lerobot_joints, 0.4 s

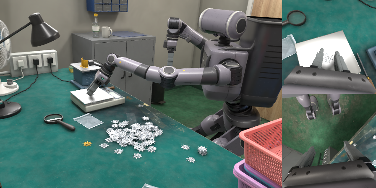R joints 119 3 -85 88 -61 97 -92, 339 37 960, 0 0 -100, 0 100 0, 94. L joints 83 15 -64 38 46 -70 -142, 734 259 823, 57 15 -81, 27 -96 1, 36. Torso joints 198. Camera 341 1413 1300, 10 -92 -37, -99 -13 5
{"right_j1.pos": 118.9, "right_j2.pos": 3.0, "right_j3.pos": -85.0, "right_j4.pos": 87.7, "right_j5.pos": -61.3, "right_j6.pos": 96.9, "right_j7.pos": -92.2, "right_grip.pos": 100, "left_j1.pos": 83.4, "left_j2.pos": 14.6, "left_j3.pos": -64.4, "left_j4.pos": 38.0, "left_j5.pos": 45.9, "left_j6.pos": -69.7, "left_j7.pos": -141.8, "left_grip.pos": 38, "t1.pos": 198.5}

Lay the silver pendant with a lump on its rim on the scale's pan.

{"right_j1.pos": 119.0, "right_j2.pos": 2.9, "right_j3.pos": -84.9, "right_j4.pos": 87.5, "right_j5.pos": -61.2, "right_j6.pos": 97.1, "right_j7.pos": -92.3, "right_grip.pos": 100, "left_j1.pos": 84.2, "left_j2.pos": 18.6, "left_j3.pos": -64.9, "left_j4.pos": 47.0, "left_j5.pos": 46.8, "left_j6.pos": -75.0, "left_j7.pos": -138.5, "left_grip.pos": 66, "t1.pos": 197.8}
